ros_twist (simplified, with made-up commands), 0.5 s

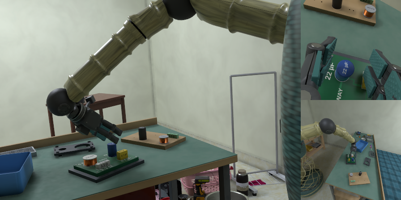R 848 -160 105, -10 -76 -64, -99 13 0, 56. Camera -1 696 421, 60 -78 -17, -80 -60 -8

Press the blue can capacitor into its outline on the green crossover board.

twist: {linear: {x: 0.010, y: 0.174, z: 0.134}, angular: {x: 0.00, y: 0.00, z: 0.00}}
gripper: {position: 0.056}
